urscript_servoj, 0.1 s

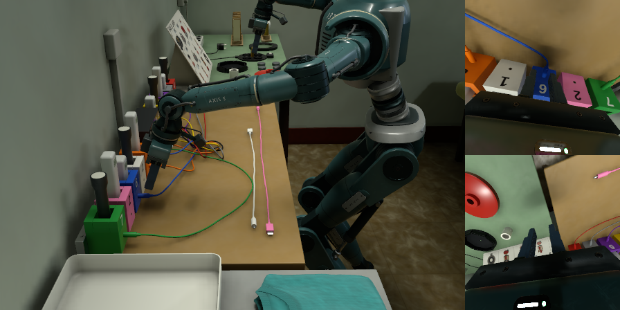R joints 85 74 -75 116 86 -90 33, 433 -330 180, 22 3 -98, -15 99 0, 26. L joints 92 78 -105 77 89 -57 14, 494 573 68, 34 8 -94, -24 97 -1, 26. Torso joints 317. Base. Camera 24 1534 638, 24 -87 -43, -97 -25 -2
servoj([1.4881, 1.2839, -1.3042, 2.0226, 1.5073, -1.5660, 0.5801]) # right
rq_move(194) # right
servoj([1.6045, 1.3655, -1.8402, 1.3447, 1.5520, -0.9980, 0.2484]) # left
rq_move(196) # left
set_torso([0.317])
set_base([0.000, 0.000, 0.0000])

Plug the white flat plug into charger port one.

servoj([1.6647, 1.4463, -1.7966, 1.5328, 1.4952, -1.0980, 0.2907]) # left
set_base([0.000, 0.000, -0.0001])
